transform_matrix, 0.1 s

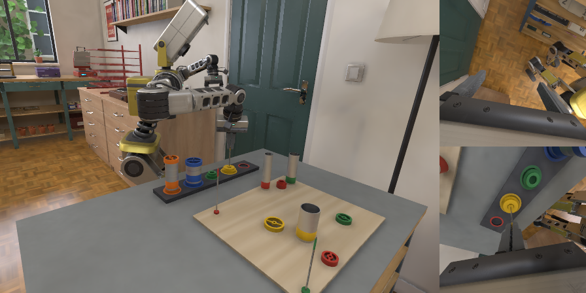R 301 -310 122, 3 27 -96, -99 11 0, 2. L 299 295 226, 11 -13 -98, -74 -68 0, 110. Base. Camera 145 -1204 427, 12 94 -32, 99 -11 4
right matrix: -0.105 -0.994 0.029 0.301 -0.956 0.109 0.274 -0.310 -0.276 0.001 -0.961 0.122; gripper: 0.002
left matrix: 0.667 -0.737 0.114 0.299 -0.725 -0.676 -0.130 0.295 0.173 0.004 -0.985 0.226; gripper: 0.110
base: 0.000 0.000 0.000

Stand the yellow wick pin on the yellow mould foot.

right matrix: -0.105 -0.994 0.029 0.301 -0.955 0.109 0.274 -0.310 -0.276 0.001 -0.961 0.116; gripper: 0.000
